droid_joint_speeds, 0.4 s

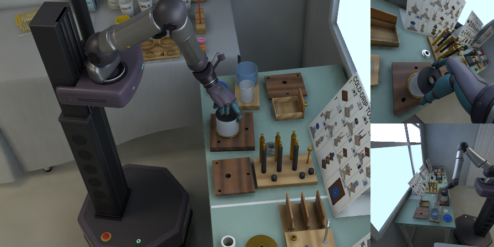R joints 13 55 33 122 59 -52 -33, 471 51 120, -1 0 -100, 87 -50 0, 96, tips 15 -10 124, 24 103 125, 7 104 125, -10 40 65, -21 40 59. Torso joints 784. Base. Camera 726 -1293 1490, -21 66 -72, 97 20 -10

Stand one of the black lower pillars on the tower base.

[0.05, -0.19, 0.04, 0.04, 0.16, 0.10, -0.15, 0.03, 0.000, 0.018, 0.002, 0.000, -0.015, 0.000, 0.000, -0.017, 0.000, 0.000, 0.000, 0.000, -0.001, -0.002, 0.002, 0.000, 0.000, 0.000, 0.000]
